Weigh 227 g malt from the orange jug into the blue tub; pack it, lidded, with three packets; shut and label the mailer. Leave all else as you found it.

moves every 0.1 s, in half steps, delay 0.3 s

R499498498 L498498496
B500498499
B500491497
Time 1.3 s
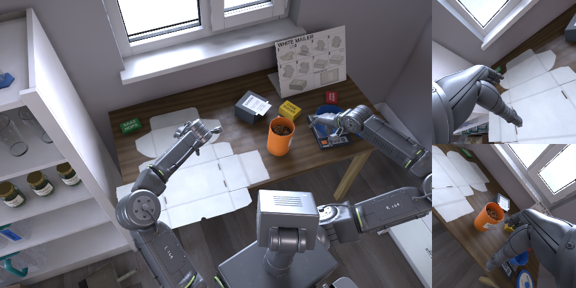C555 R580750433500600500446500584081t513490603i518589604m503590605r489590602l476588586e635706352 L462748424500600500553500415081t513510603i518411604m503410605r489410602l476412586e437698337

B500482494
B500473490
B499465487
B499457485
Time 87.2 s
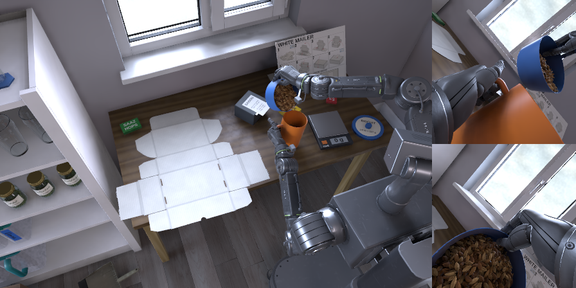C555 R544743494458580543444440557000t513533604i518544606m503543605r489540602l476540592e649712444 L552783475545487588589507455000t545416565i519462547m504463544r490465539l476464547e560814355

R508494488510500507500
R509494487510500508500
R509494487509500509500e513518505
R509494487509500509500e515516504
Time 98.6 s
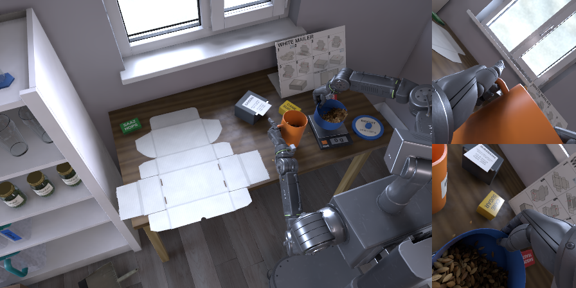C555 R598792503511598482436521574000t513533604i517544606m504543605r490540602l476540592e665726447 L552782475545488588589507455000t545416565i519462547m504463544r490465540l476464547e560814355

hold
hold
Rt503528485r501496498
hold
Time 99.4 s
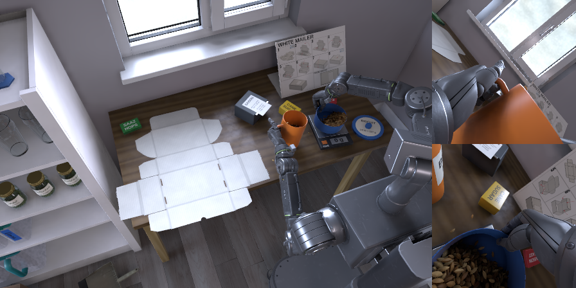C555 R600798503513597479437524574000t513533604i517544606m504543605r490540602l476540592e663729448 L552783475545488588589507455000t545416565i519462547m504463544r490465540l476464547e560815355

hold
R500496487496500495500
R504494476490498489500
R509494458483496482500
R511494444477496475500
R514494436474496472500
R514494432472494469500
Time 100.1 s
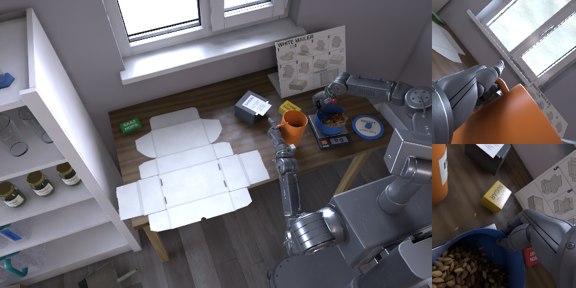C555 R600798501517596477437529573000t513533604i517544606m504543605r490540602l476540592e663728448 L552783475545488588589507455000t545416565i519462547m504463544r490465540l476464547e560815355

R516494431470494470500e473486499
R516496431470494468500
R514496432470494470500
R513496437473494471500
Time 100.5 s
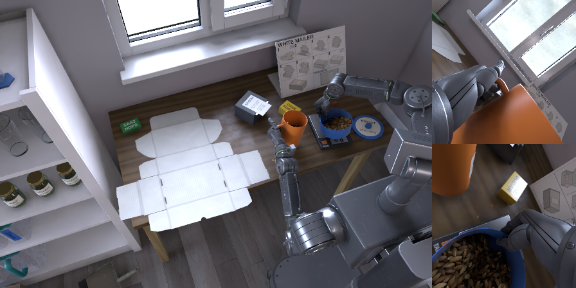C555 R603798490532588464442548565000t513533604i517544606m504543605r490539602l476540592e661726448 L552783475545487588589507455000t545416565i519462547m504463544r490465539l476464547e560815355

R511496448478494477500
R508496461483496482500t504529484i499481491m500492495e475494498
R506496475
hold
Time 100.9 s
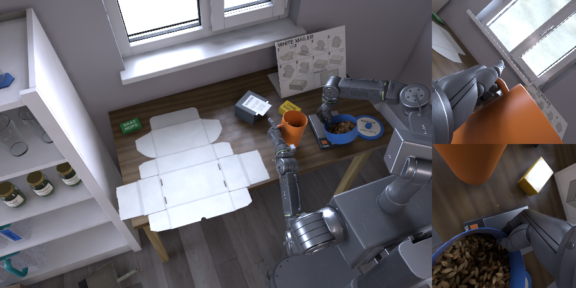C555 R606797479547574452449567554000t513533604i517544606m504543605r490539602l476540592e657724447 L552783475545487588589507455000t545416565i519462547m504463544r490465539l476464547e560815355

hold
hold
hold
hold
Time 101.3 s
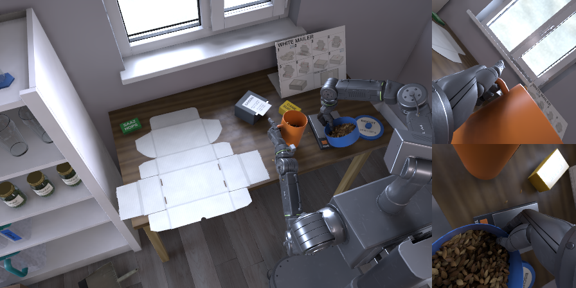C555 R607797475552568449453573550000t514534604i517545606m503542604r490538602l476540592e655723447 L552783474545487588589507455000t545416565i519462547m504463544r490465539l476464547e560815355

hold
hold
hold
hold
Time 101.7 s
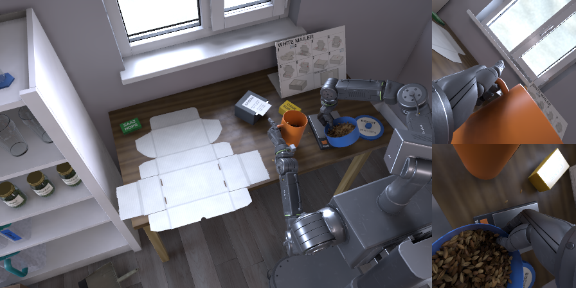C555 R608797475552568449453573549000t514534604i517545606m503542604r490538602l476540592e655723447 L552783475545487588589507455000t545416565i519462547m504463544r490465540l476464547e560815355

hold
hold
hold
hold
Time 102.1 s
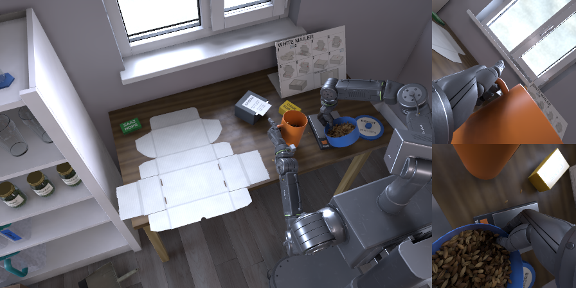C555 R608797475552568449453573549000t514534604i517545606m503542604r490538602l476540592e655723447 L552783475545488588589507455000t545416565i519462547m504463544r490465540l476464547e560815355

hold
hold
hold
hold
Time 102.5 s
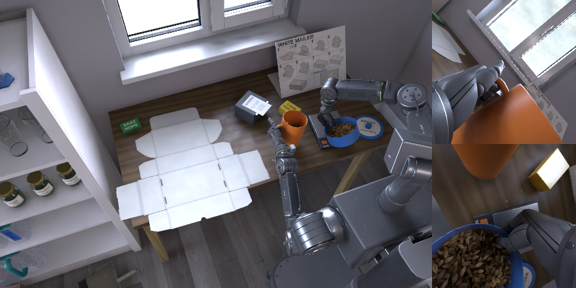C555 R608797475552568449453573550000t514534604i517545606m503542604r490538602l476540592e655723447 L552783475545487588589507455000t545416565i519462547m504463544r490465540l476464547e560815355

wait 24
R498496510504502505500
R497496521509502509500
R494496538515504517500
R491498553518506525500
R491498561522506529500
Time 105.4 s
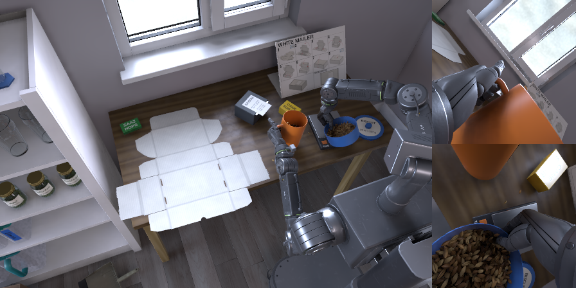C555 R607797476551570450452572551000t514534604i517545606m503542604r490538602l476540592e655723447 L552783475545487588589507455000t545416565i519462547m504463544r490465540l476464547e560815355

R492498563523506531500
R491498566523506531500e520512500
R491498566523508531500
R490498564523508531500
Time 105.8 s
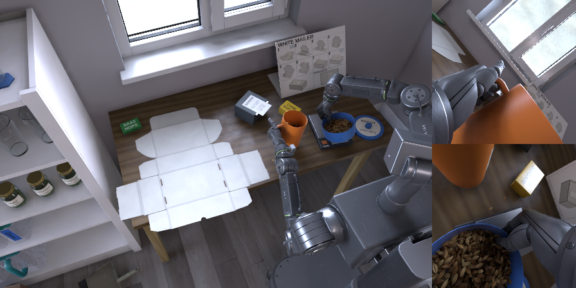C555 R605797485538581456444558559000t514534604i517545606m503542604r490538602l476540592e658725447 L552783475545488588589507455000t545416565i519462547m504463544r490465540l476464547e560815355

R492498559522506529500
R494496549520506524500
R495498536515504517500
R496496520510502511500
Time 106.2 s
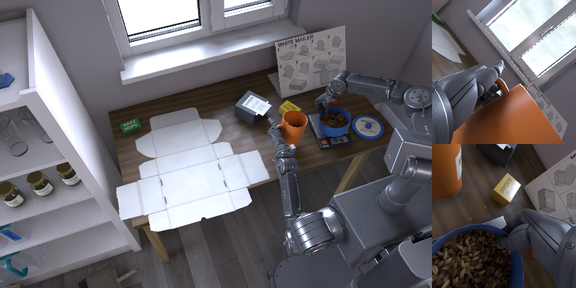C555 R603798497521592467438539568000t514534604i517545606m503542604r490538602l476540592e662727448 L552783475545488588589507455000t545416565i519462547m504463544r490465540l476464547e560814355

hold
hold
hold
hold
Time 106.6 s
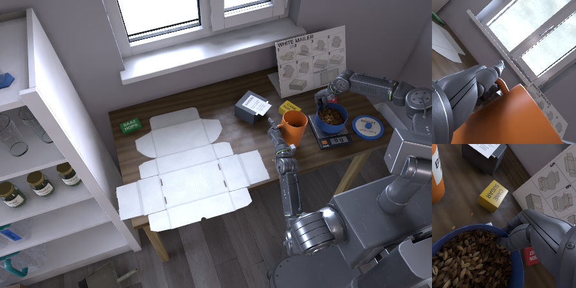C555 R602798504510596474436526572000t514533604i517545606m503542604r490538602l476540592e664730448 L552783475545488588589507455000t545416565i519462547m504463544r490465539l476464547e560814355

hold
R498504496
R497512497
R497516497
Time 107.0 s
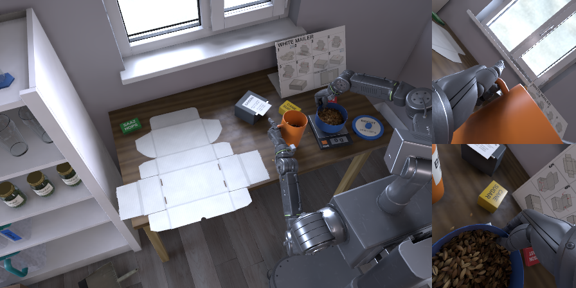C555 R602798504510596475436526572000t514533604i517545606m503542604r490538602l476540592e665730448 L552783475545488588589507455000t545416565i519462547m504463544r490465539l476464547e560814355

R498514496
R498510496
R500510496
hold
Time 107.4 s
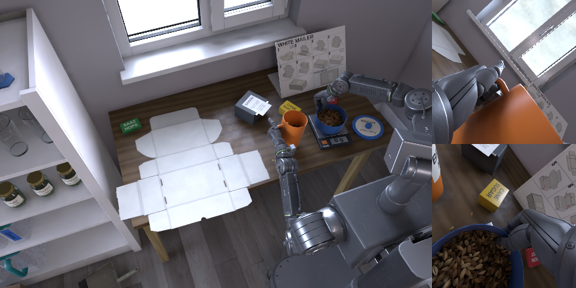C555 R602800504510596475436526572000t514533604i517545606m503542604r490538602l476540592e664731448 L552783475545488588589507455000t545416565i519462547m504463544r490465539l476464547e560814355

R499502498
R499498498
hold
hold
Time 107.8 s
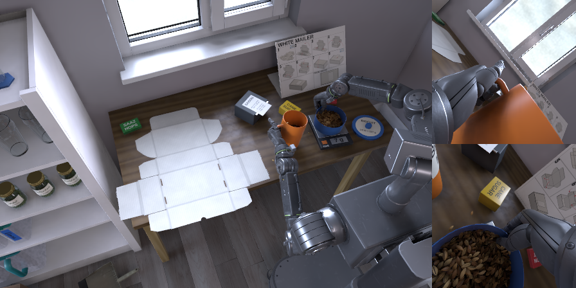C555 R602802504510596475436526572000t514533604i517545606m503542604r490538602l476540592e664732448 L552783475545488588589507455000t545416565i519462547m504463544r490465540l476464547e560814355

hold
hold
hold
hold
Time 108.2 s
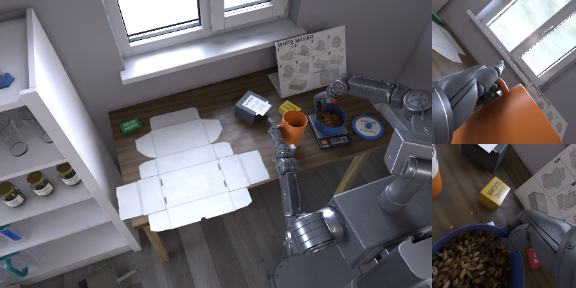C555 R602802504510596475436526572000t514533604i517545606m503542604r490538602l476540592e664733448 L552783475545488588589507455000t545416565i519462547m504463544r490465540l476464547e560814355

hold
hold
hold
hold
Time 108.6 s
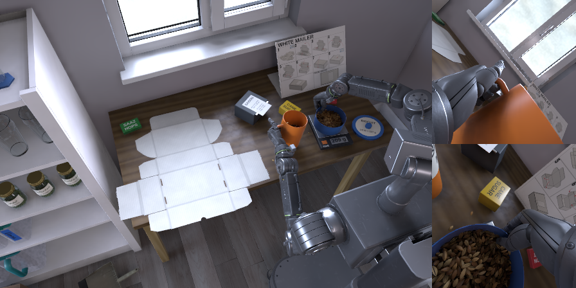C555 R602802504510596475436526572000t514533604i517545606m503542604r490538602l476540592e664733448 L552783475545487588589507455000t545416565i519462547m504463544r490465540l476464547e560814355

hold
R500500496t502525487i499483492m501495497r500500499l500501500
Rt500511495i500498499m500504500r499506501l499507501
R500500496500500500500t499493500i500509500m500512502r499516501l498516501
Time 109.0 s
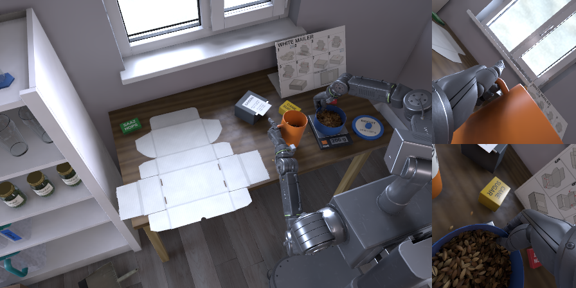C555 R602802504510596475436526572000t514533604i517545606m503542604r490538602l476540592e664733448 L552783475545487588589507455000t545416565i519462547m504463544r490465540l476464547e560814355

Rt498486501i500513500m499516502r499519501l500520500
R499498498t499484501i500513500m500512501
Rt499490500i500508499r500508500l502506499
Rt500497500i500503499l501501499
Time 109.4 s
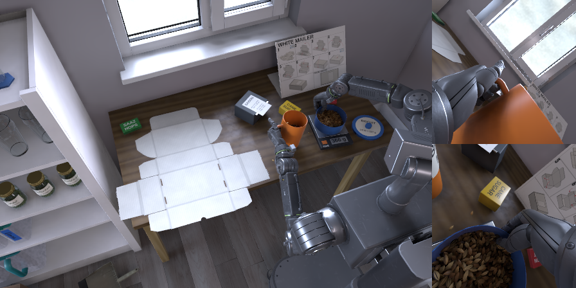C555 R602803504510596475436526572005t514531603i517549606m504550605r489548602l475551593e664733448 L552782474545487588589507455000t545416565i519462547m504463544r490465540l476464547e560814355

hold
hold
hold
hold
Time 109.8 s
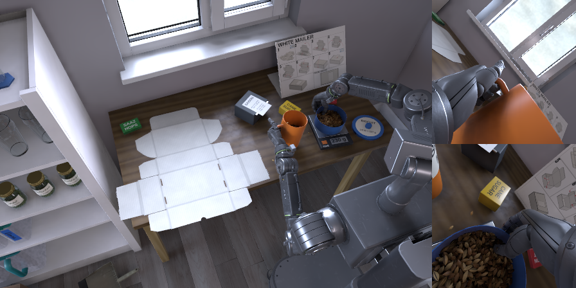C555 R602803504510596475436526572027t513519604i518559605m504559606r489559602l477560592e664733448 L552783475545487588589507455000t545416565i519462547m504463544r490465539l476464547e560814355

hold
hold
hold
hold
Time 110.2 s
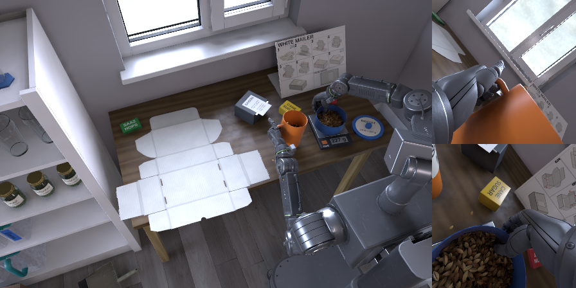C555 R602802504510596475436526572027t513520604i518559605m504559606r489559602l477561592e664733448 L552783475545488588589507455000t545416565i519462547m504463544r490465539l476464547e560814355

hold
R501488497
R501470497
R500448496e501474497
R498430496e500466496
R508416494503500501500e514458491
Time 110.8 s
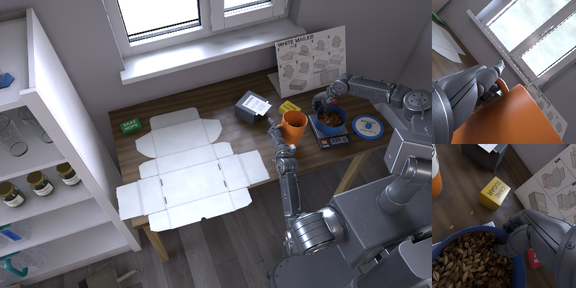C555 R602802504510596475436526572027t513520604i518559605m504559606r489559602l477561592e664733448 L552783475545488588589507455000t545416565i519462547m504463544r490465539l476464547e560814355

R528408494506500504500e539454484
R559422490510500507500
R593454486516498510500
R617486481521496512500
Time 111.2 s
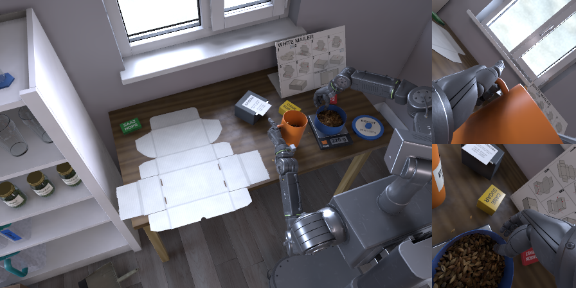C555 R602792504510596475436525573027t513520604i518559605m504559606r489559602l477561592e665727447 L552783475545487588589507455000t545416565i519462547m504463544r490465540l476464547e560815355

R629502480524496513500
R632508481524496513500e630524433
R632510481524496513500e618530427
R629512480523496511500
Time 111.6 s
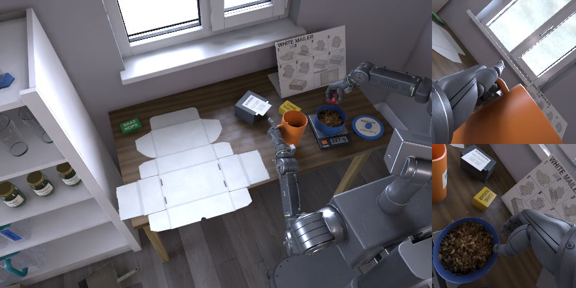C555 R615783503505599484434515574027t513520604i518559605m504559606r489559602l477561592e682722442 L552783474545487588589507455000t545416565i519462547m504463544r490465540l476464547e560814355

R627510479523498511500
R615510482522498510500
R593506486518498509500
R561504489511498506500
